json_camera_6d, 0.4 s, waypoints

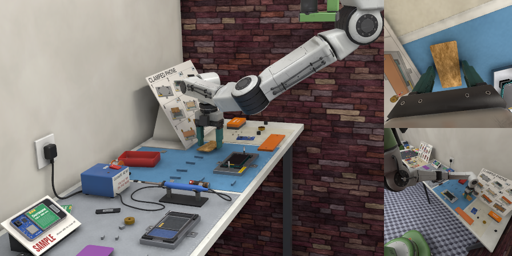R 66 57 2033, 4 96 27, 87 10 -49, 66. Base. Camera 1448, -4 -96 -27
{"arm": {"position": [0.066, 0.057, 2.033], "rotation": [0.499, -0.256, 0.828, 0.865, 0.099, -0.491], "gripper": 0.066}, "base": [0.000, 0.000, 0.000]}

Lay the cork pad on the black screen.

{"arm": {"position": [0.066, 0.056, 2.033], "rotation": [0.498, -0.256, 0.828, 0.866, 0.100, -0.490], "gripper": 0.062}, "base": [0.000, 0.000, 0.000]}
